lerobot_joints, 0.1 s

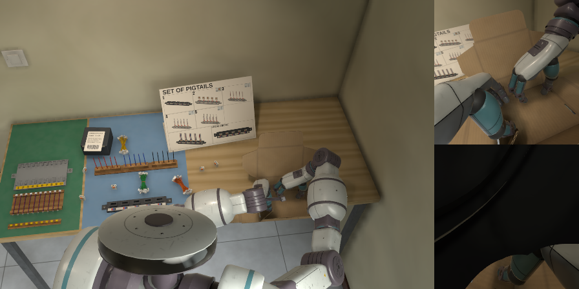R joints 64 27 -28 62 76 -99 -92, 758 -261 823, 0 0 -100, -29 96 0, 49, tips 21 23 153, 29 91 154, 6 92 154. L joints 61 9 -65 96 5 -87 93, 693 -180 841, 12 -30 -95, -93 -37 0, 48, tips 22 -25 153, 30 -93 155, 6 -94 154. Torso joints 505. Base. Camera -302 -231 2403, 61 17 -78, 28 -96 1
{"right_j1.pos": 63.7, "right_j2.pos": 27.1, "right_j3.pos": -28.2, "right_j4.pos": 61.8, "right_j5.pos": 75.6, "right_j6.pos": -99.4, "right_j7.pos": -92.4, "right_grip.pos": 41, "right_thumb_x.pos": 21.1, "right_thumb_y.pos": 22.9, "right_thumb_z.pos": 152.6, "right_index_x.pos": 29.3, "right_index_y.pos": 91.3, "right_index_z.pos": 153.9, "right_middle_x.pos": 5.8, "right_middle_y.pos": 92.5, "right_middle_z.pos": 153.9, "left_j1.pos": 60.6, "left_j2.pos": 9.3, "left_j3.pos": -64.8, "left_j4.pos": 95.6, "left_j5.pos": 4.6, "left_j6.pos": -86.7, "left_j7.pos": 93.1, "left_grip.pos": 40, "left_thumb_x.pos": 21.7, "left_thumb_y.pos": -24.7, "left_thumb_z.pos": 153.1, "left_index_x.pos": 29.6, "left_index_y.pos": -92.6, "left_index_z.pos": 154.6, "left_middle_x.pos": 5.8, "left_middle_y.pos": -93.7, "left_middle_z.pos": 154.4, "t1.pos": 504.8, "forward.pos": 0.0, "left.pos": 0.0, "turn_left.pos": 0.0}

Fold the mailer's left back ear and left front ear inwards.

{"right_j1.pos": 63.5, "right_j2.pos": 26.8, "right_j3.pos": -28.4, "right_j4.pos": 60.8, "right_j5.pos": 75.4, "right_j6.pos": -98.7, "right_j7.pos": -93.5, "right_grip.pos": 39, "right_thumb_x.pos": 21.1, "right_thumb_y.pos": 25.9, "right_thumb_z.pos": 152.6, "right_index_x.pos": 29.5, "right_index_y.pos": 91.9, "right_index_z.pos": 154.2, "right_middle_x.pos": 5.8, "right_middle_y.pos": 92.6, "right_middle_z.pos": 153.9, "left_j1.pos": 60.6, "left_j2.pos": 8.9, "left_j3.pos": -64.5, "left_j4.pos": 95.1, "left_j5.pos": 4.4, "left_j6.pos": -85.8, "left_j7.pos": 93.4, "left_grip.pos": 42, "left_thumb_x.pos": 22.7, "left_thumb_y.pos": -22.7, "left_thumb_z.pos": 153.1, "left_index_x.pos": 29.6, "left_index_y.pos": -93.0, "left_index_z.pos": 154.0, "left_middle_x.pos": 5.8, "left_middle_y.pos": -93.0, "left_middle_z.pos": 154.7, "t1.pos": 503.9, "forward.pos": -0.1, "left.pos": 0.0, "turn_left.pos": 0.0}
